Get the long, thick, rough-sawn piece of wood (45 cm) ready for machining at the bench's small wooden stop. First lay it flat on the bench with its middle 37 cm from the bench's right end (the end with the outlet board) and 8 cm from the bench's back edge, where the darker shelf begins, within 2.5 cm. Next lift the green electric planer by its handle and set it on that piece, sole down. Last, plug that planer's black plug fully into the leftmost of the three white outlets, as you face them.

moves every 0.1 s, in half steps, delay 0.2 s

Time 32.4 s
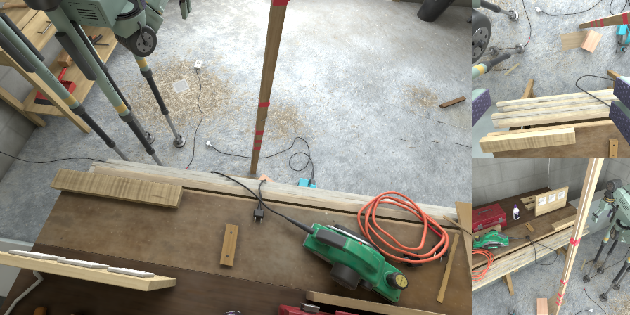C563 R448600412502600502596498473120e457583490

hold
R497504494500502500500
R489510483500506498500e513500485
R477522462500514496500e533500465
R465534443501524494500e551502438
R450548422501532492500e568502405
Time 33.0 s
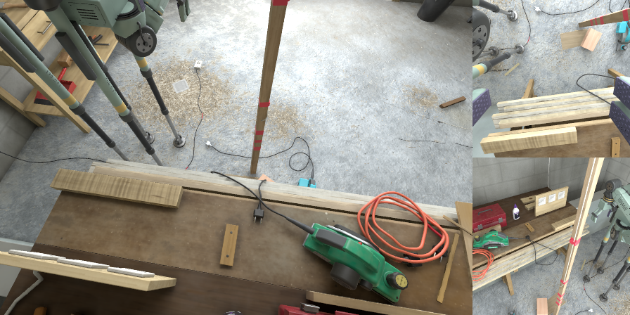C563 R446602410503600502596497471120e458583488

R442556407501538490500e575504374
R438560398501540490500e569504351
R436560396501540490500e554506338
R434562396501540490500e536508332
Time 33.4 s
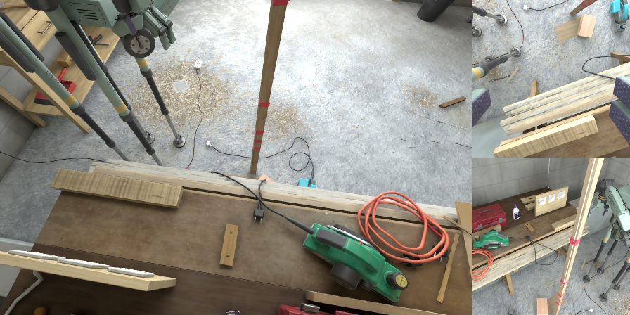C563 R436611394510600501586492449120e470583470

R434562396501540488500e516510333
R434562396503542488500e498512335
R436560396503540488500e491534327
R436562396503540488500e483558320
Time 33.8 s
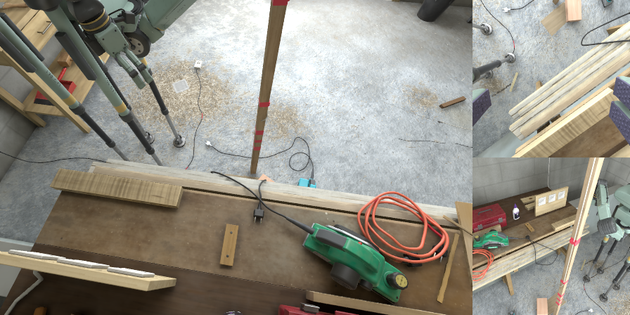C563 R423624373518598500567488427120e477584436

R438562396505540490500e463550342
R436562396507540489500
R437560394507540489500
R436560396507540489500
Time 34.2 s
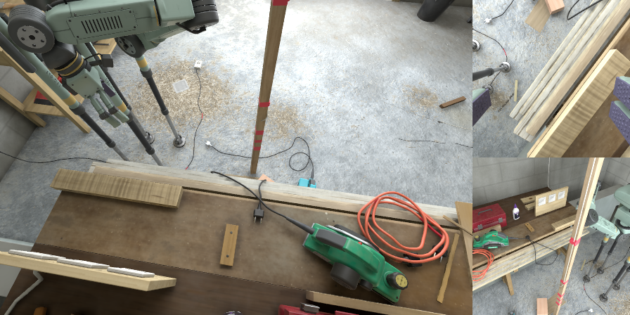C563 R410637352526597499543487411120e473592402

R440562397507540489500
R442564399507540487500e421530413
R444568405509538487500e420534423
R453572420509536489500e431536438
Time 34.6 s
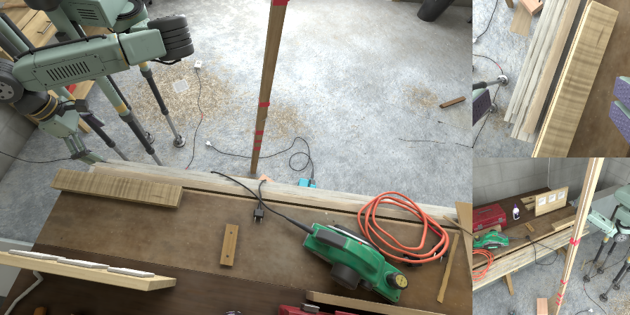C563 R397649331534594497516491402120e458597379

R467574439509532489500e446534453
R483560462505524492500e468518475
R494546481502518494500e485512487
R501528494e498508496
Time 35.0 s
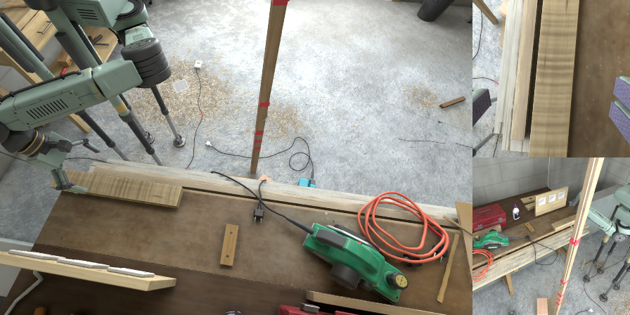C563 R388663316541591495491499400120e442604365

R502512498500504500500
hold
hold
R502500500500500500472
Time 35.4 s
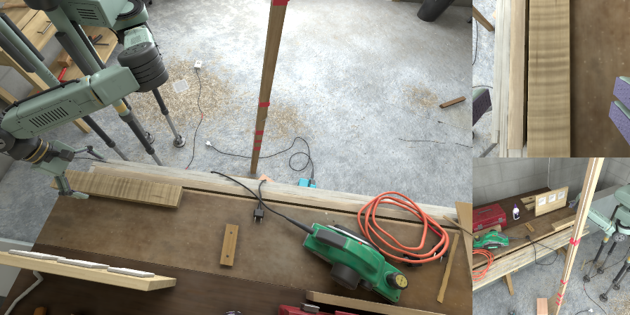C563 R388668315542591494485500401120e440606363

R504506500
R506516501
R508530501
R512544501500498500500
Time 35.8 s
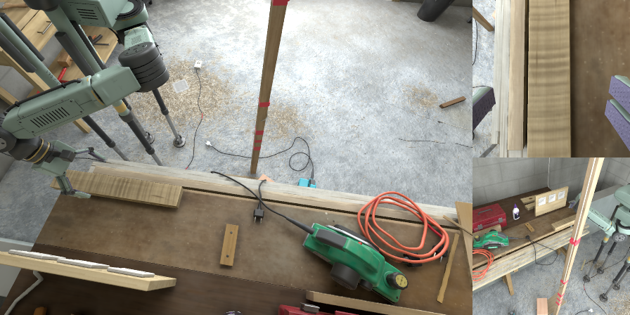C563 R388669315542591494485500401110e441606363

R518556502e514524497
R520564502e516524499
R518562502e514526497
R514556499e512526497
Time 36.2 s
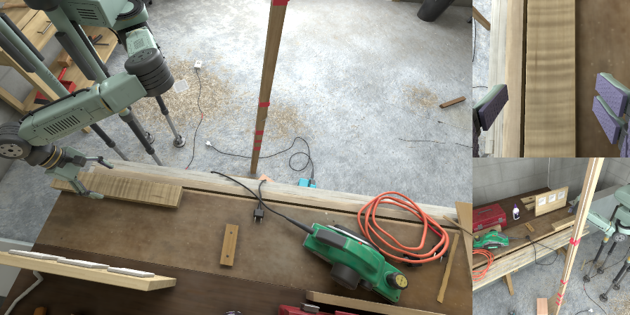C563 R391678315542591494486500401092e443610363

R510542499e506520497
R508532501
R506522501
R502514498
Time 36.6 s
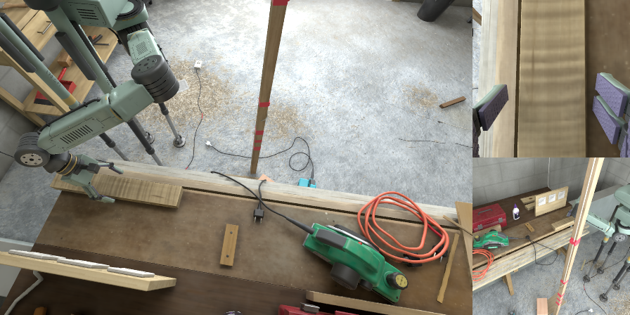C563 R394689315542591494486500401092e445615362

hold
hold
hold
R502500500500500500463
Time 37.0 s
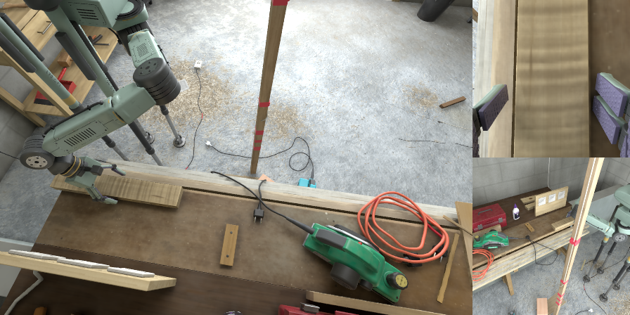C563 R394692315542591494486500401092e446617362

hold
R500500500
hold
hold
hold
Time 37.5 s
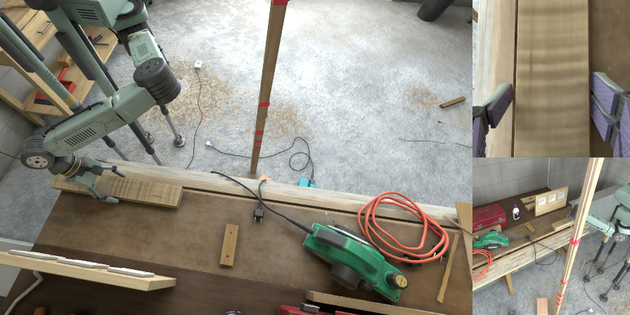C563 R394692315542591494486500401078e446617362

hold
hold
hold
hold
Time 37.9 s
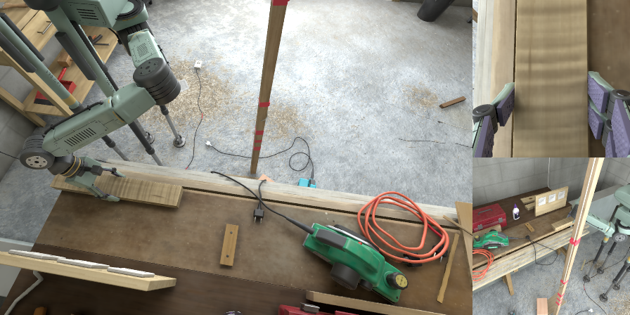C563 R394692315542591494486500401070e446617362

hold
hold
R500492500
R502484498
R511472491
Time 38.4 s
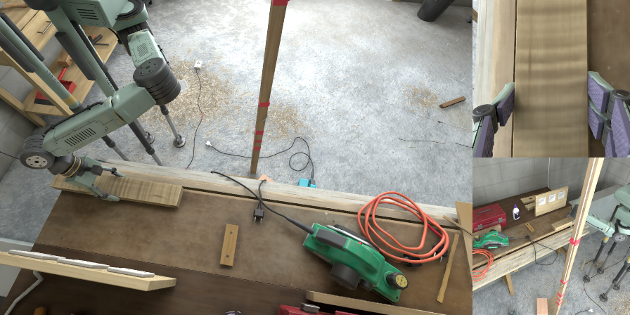C563 R394692315542591494486500401070e446617362

R520468482
R535468465
R550476450e511490509
R565484437e513494509
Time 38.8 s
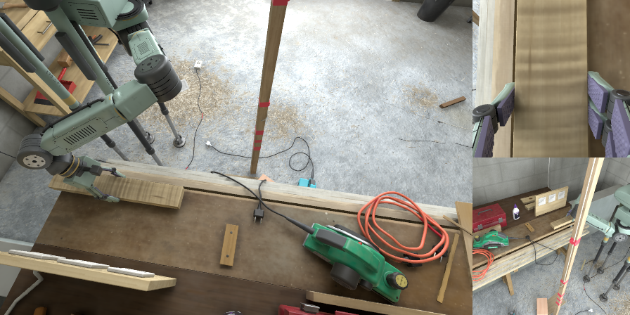C563 R397687312542591494486500401070e447615363

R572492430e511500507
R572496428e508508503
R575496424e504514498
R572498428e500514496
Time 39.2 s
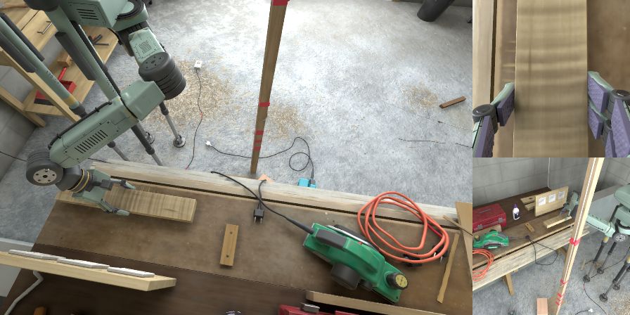C563 R412685298541591495486501401070e450615364

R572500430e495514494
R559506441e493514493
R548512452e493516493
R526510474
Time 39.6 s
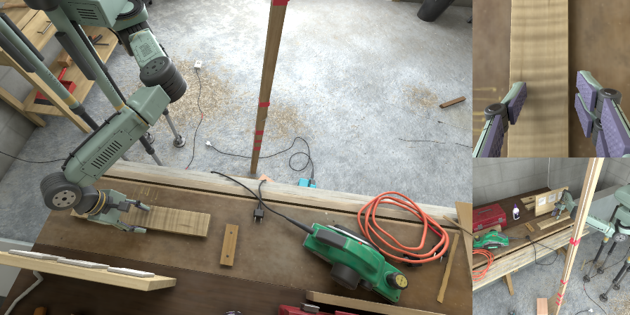C563 R425684285542591495486501401055e449617364

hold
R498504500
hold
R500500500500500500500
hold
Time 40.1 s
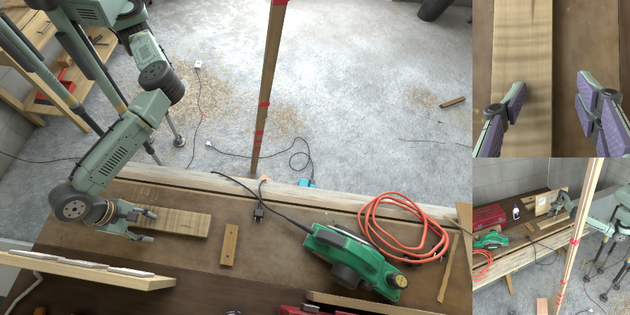C563 R430685280542591495486501401055e448619362

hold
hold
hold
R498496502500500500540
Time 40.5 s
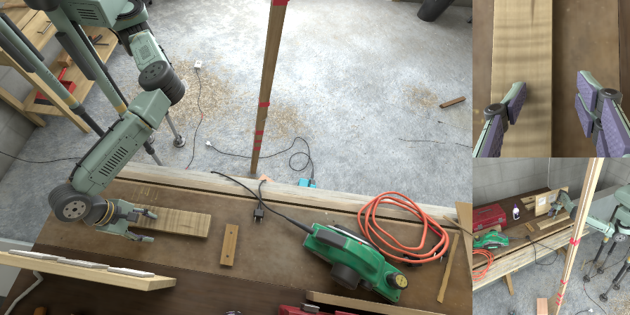C563 R430685280542591495486501401055e448619362

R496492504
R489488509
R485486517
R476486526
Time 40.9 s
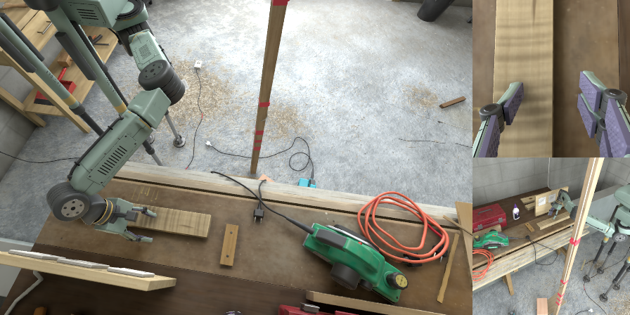C563 R429684281542591495486501401064e448619362

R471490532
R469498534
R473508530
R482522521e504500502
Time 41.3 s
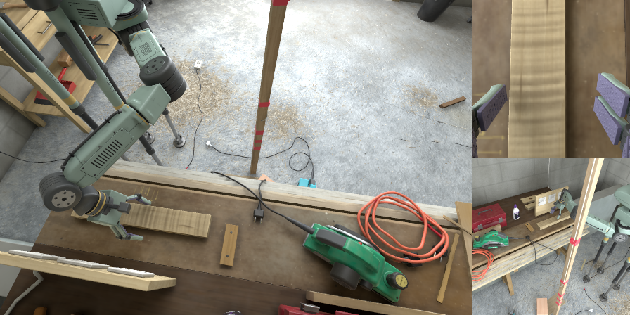C563 R424682287542591494486500401095e450617364

R491534511
R498538506500500500500
R500536502
R502526500
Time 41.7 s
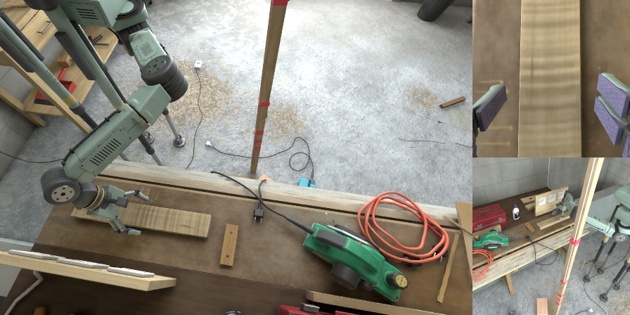C563 R421687290542591494486500401095e450617364

R502518500
hold
hold
hold
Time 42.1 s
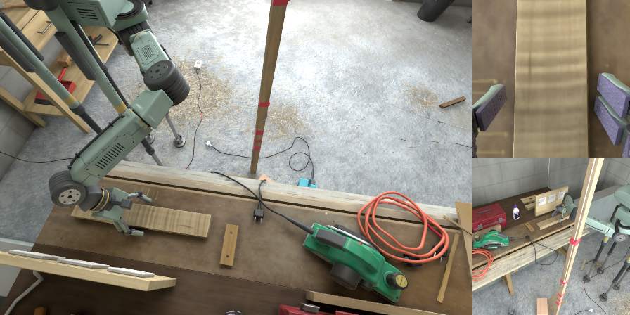C563 R422692290542591494486500401095e451620364

R500500500500500500460
hold
hold
hold
hold
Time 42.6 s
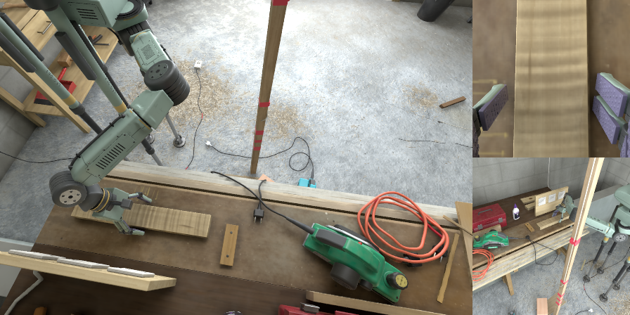C563 R422692290542591494486500401085e451620364

hold
hold
hold
hold
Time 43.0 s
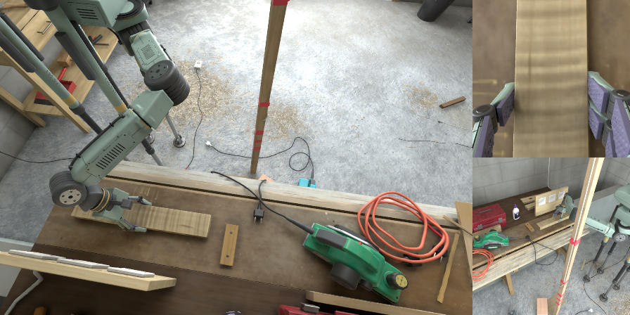C563 R422692290542591494486500401070e451620364

hold
hold
hold
R500494498
